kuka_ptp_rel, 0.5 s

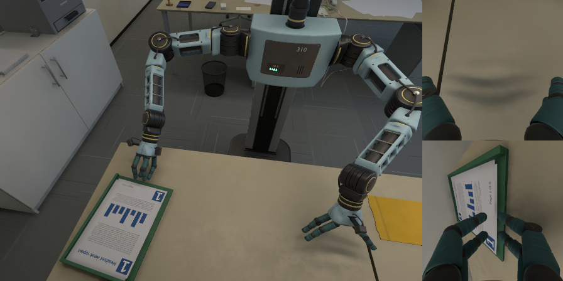R joints 92 81 -120 93 -134 21 54, 573 -487 44, 74 -8 -67, -67 7 -74, 17, tips 19 -17 131, 19 16 132, -19 16 131, -19 -16 131. L joints 84 31 -101 68 -113 52 -38, 685 197 50, 52 0 -86, 6 -100 3, 112, tips 19 93 114, 19 -95 113, -19 -95 113, -19 91 115. Torso joints 609. Base. Camera 959 -129 790, -63 -14 -77, -20 98 -2

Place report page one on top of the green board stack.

R: PTP_REL {A1 0.66, A2 -14.97, A3 1.97, A4 -24.01, A5 43.13, A6 6.33, A7 -38.75}
R: GRIP(16.0)
L: PTP_REL {A1 -0.01, A2 -0.05, A3 0.02, A4 -0.11, A5 0.07, A6 0.00, A7 -0.09}
